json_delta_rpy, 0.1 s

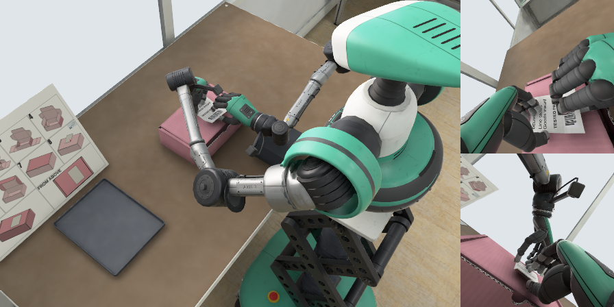R 467 -2 102, 76 -2 -64, 64 5 76, 20, tips 16 27 124, 21 63 125, 4 62 125, -12 61 121, -28 63 109. L 538 9 93, -2 6 -100, -35 94 6, 35, tips 15 -21 125, 21 -71 125, 4 -72 125, -12 -73 121, -28 -75 109. Base. Camera -105 747 1164, 34 -49 -80, -80 -60 3

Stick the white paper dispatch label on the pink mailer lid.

{"right": {"grip": 0.33, "ring": {"ring_x": -0.5, "ring_y": 2.1, "ring_z": 0.0}, "little": {"little_x": 0.0, "little_y": 1.7, "little_z": 0.0}}, "left": {"grip": 0.41, "index": {"index_x": 0.6, "index_y": -1.0, "index_z": 0.1}}}
